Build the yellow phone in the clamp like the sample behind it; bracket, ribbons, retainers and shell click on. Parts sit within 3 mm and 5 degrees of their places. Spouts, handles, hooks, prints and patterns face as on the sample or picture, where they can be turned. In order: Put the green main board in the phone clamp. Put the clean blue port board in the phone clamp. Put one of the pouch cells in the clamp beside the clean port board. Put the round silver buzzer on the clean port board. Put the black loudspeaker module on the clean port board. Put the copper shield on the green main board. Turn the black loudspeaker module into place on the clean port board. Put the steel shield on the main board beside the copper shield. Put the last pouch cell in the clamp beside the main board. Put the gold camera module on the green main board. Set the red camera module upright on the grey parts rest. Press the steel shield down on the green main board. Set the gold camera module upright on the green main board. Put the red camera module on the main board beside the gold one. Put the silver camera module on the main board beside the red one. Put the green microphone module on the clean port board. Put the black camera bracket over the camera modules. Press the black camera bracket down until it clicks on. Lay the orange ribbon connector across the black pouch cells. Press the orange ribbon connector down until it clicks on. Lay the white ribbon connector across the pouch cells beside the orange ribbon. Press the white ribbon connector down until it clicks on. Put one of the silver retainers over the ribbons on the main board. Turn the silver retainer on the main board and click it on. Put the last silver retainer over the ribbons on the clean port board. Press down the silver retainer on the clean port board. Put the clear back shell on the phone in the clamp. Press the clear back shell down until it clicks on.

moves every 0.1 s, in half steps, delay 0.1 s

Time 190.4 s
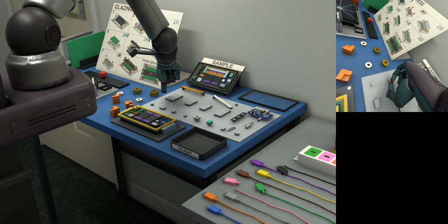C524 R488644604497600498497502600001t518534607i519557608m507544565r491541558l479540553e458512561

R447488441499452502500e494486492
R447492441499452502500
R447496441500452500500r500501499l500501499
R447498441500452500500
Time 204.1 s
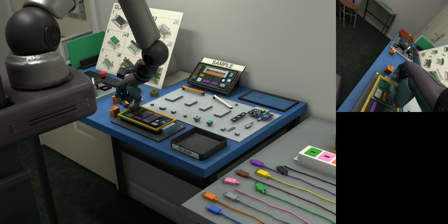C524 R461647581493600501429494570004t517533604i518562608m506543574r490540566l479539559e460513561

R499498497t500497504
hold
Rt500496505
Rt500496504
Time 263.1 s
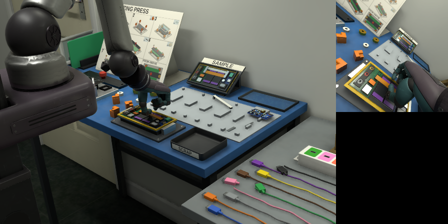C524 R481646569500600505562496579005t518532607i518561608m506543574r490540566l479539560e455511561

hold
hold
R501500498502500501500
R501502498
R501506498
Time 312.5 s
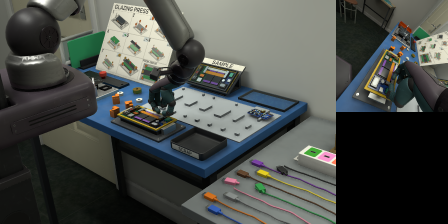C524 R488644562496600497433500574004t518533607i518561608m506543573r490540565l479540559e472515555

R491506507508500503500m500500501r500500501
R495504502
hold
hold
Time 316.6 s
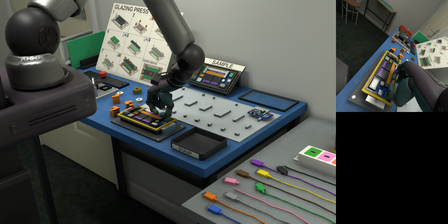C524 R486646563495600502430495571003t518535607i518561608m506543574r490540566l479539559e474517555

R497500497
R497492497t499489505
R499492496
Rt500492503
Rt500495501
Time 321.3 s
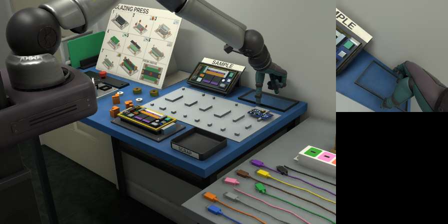C524 R572649596500600500569500572062t515494624i515599626m506543574r490540566l479539559e485546559

R501508498
R501508498
R499510497
R499510497
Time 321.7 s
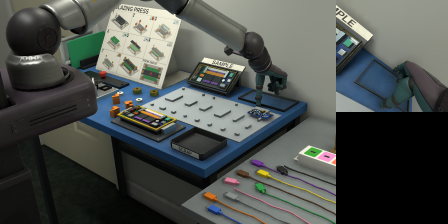C524 R572651596500600500569500572062t515494624i515599626m506543574r490540566l479539559e486547559

R497512497t500506501i500498500
R499498497t500512502i500492502m500500497r500500497l500500498
Rt500517502i500487502l501500497
Ri500486502m500500497r500500497
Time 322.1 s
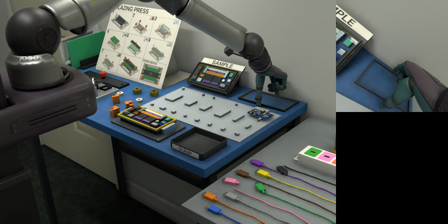C524 R572651596500600500569500572062t515495624i515599626m506544574r490540566l479539559e486547559

Rt500514501m500500497r500500497l501501498
Rm500500497r500500497l501500498
Rt501514501m500500497l500500498
Rt501513501m500500497r500500497l500500498
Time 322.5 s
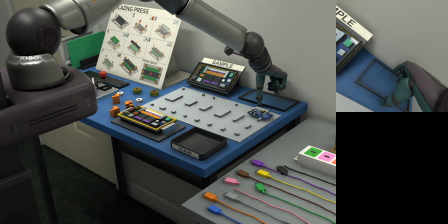C524 R572651596500600500569500572056t515499625i515595626m506544569r490540562l479540556e485547559

R497502497t500507500i500495501m500500497l500500498
Rt500509501i500492502m500500497r500501497l500501498
Rt500510501m500500497l500501498
Ri501490502r500501498l500501498
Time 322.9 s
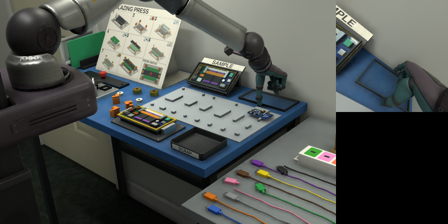C524 R572651596500600500569500572056t515499625i515597626m506544566r490540559l479540553e485547559

R499502497t501510501m500501498r500501499
Rl500501499
R498498495
R494492494i500490501r499501499
R483478488
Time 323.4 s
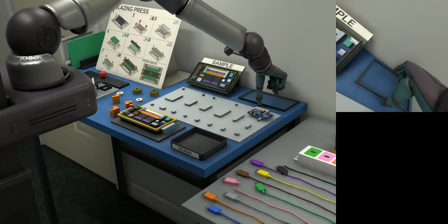C524 R572651596500600500569500572056t515499625i515596627m506545563r490541557l478542551e485547559

R473464482
R452450473
R430444464
R406442460
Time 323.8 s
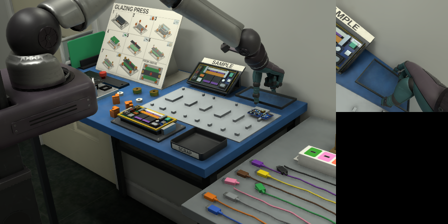C524 R568647594500600500569499572056t515499625i515596626m506545563r490542556l478542551e483540559

R386446455
R374454455
R367462455e425414501
R365470456e419428507
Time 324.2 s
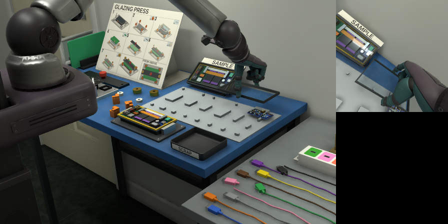C524 R552638587501600501569499572056t515499625i515596626m506545563r490542556l478542551e475522558

R365476456e413440512
R365482456e412450513
R364486458e411460513
R364490460499500502500e408468514
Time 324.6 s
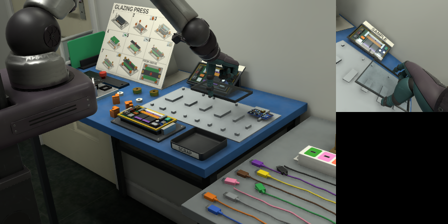C524 R530633581501600501569499572056t515499625i515596626m506545563r490542556l478542551e461512560

R364494460e406474513
R364500460e404482515
R364504460e403490516
R364510460e400500518
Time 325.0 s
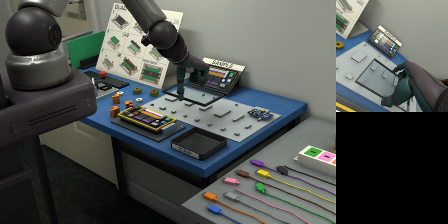C524 R508632575500600501569499572056t515499625i515596626m506545563r490542556l478542551e445507562

R365516463e397510521
R377524465e403522523
R394530469e415534525
R421534476
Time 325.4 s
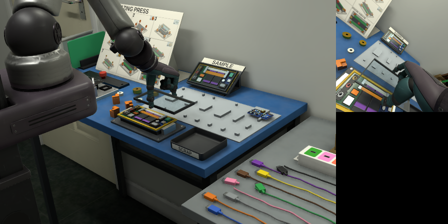C524 R487635569500600501569499572056t515499625i515596626m506545563r490542556l478542551e429508565

R447534483
R470528489
hold
hold
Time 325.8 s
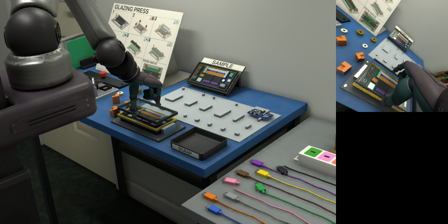C524 R476640566500600500569499572056t515499625i515596626m506545563r490542556l478542551e420515569

hold
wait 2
R500500500
R503502499
R503504499
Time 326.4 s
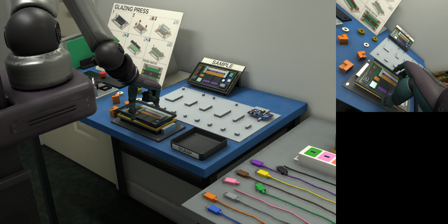C524 R475641566500600500569500572056t515499625i515596626m506545563r490542556l478542551e420516570

R501506498
hold
R499506497
Rt499511501r500501500
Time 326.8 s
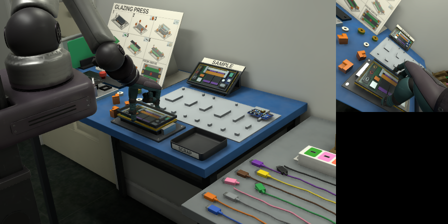C524 R475642566500600500569500572056t515499625i515596626m506545563r490542556l478542551e420517571

R501506498
R501506498
R501506498
R501506498
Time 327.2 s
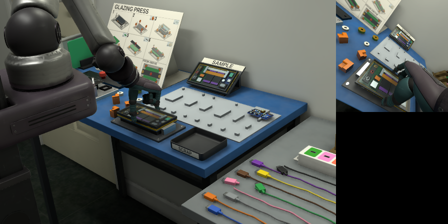C524 R475643566500600500569500572056t514499625i515595626m506545563r490543556l478542551e420518571

R501506498
R501498498
hold
Rt501511501
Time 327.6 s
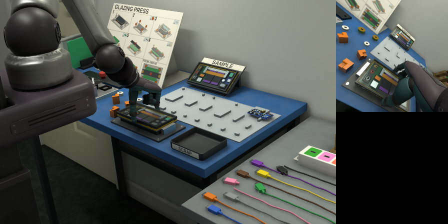C524 R475643566500600500569500572056t514499625i515595626m506545563r490543556l478542551e420519572

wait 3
Rt501510501i500492502
Rt500504501i500496501
Rt500499500i500501500
Rt500498500i500502499
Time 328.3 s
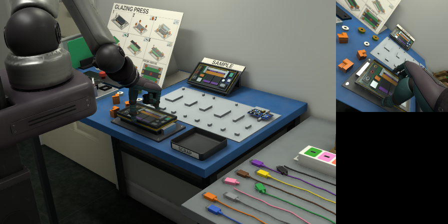C524 R476643566500600501569500572058t514498625i515596627m506545563r490543556l478542551e420518571

Rt500498500i500505499
Rt500494499i500508498m500499504r500498502l500499501
Rt501491498i500510497m500500506r500499504l501498505
Rt501493499m500500507l500499503
Ri500503499m500500506r500499506l501498505
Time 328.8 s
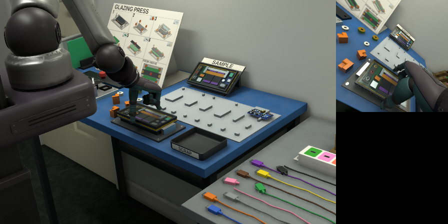C524 R476643566500600500569500572067t514491624i515603625m506544566r490541558l478541552e420518572

Rm500499505l501499504
Rm500499504r500499505l501499504
R499496497m500500502r500500502
R501492498r500500502
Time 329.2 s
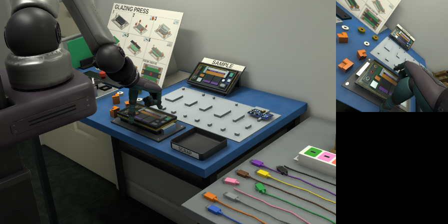C524 R476643566500600500569500572072t515488623i515606624m506543573r490540564l479539558e421518571

R501486498l500500501
R511476506
R521464518503500499500
R537466532507500498500
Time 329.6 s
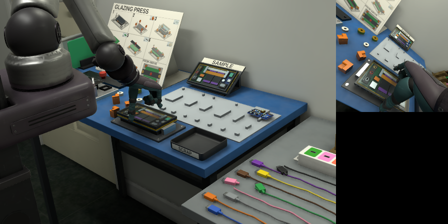C524 R476642566500600500569500572072t515487623i515606624m506544574r490540566l479539559e421516570

R550476545509500499500
R550496545509500499500
R539512535507500498500e522522514
R522516521e510528519
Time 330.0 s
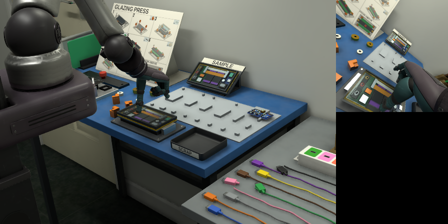C524 R483637573501600504569497572072t515488623i515606624m506544574r490540566l479539560e426511568

Re502520513
hold
hold
hold
